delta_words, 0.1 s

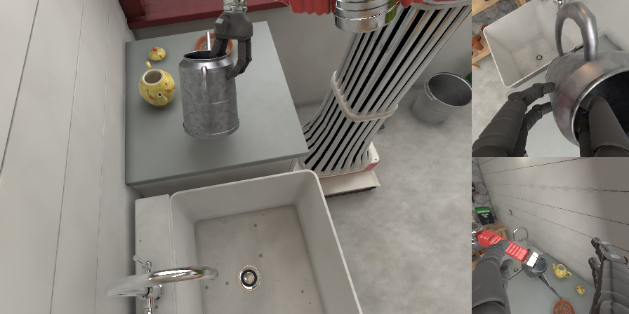R 35 152 858, -61 24 -75, -79 -7 61, 126, tips 18 -74 147, 18 74 147, -18 74 147, -18 -74 147. L -32 574 527, -8 82 -56, -92 16 37, 0, tips 19 15 144, 18 1 144, -18 -1 144, -18 11 143. Camera 1713, -3 90 44, 100 4 0

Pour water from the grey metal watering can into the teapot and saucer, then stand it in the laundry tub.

R right 1 tipaway 0 L up 3 away 1 tipleft 1t501471481i497528480m497535472r497469481
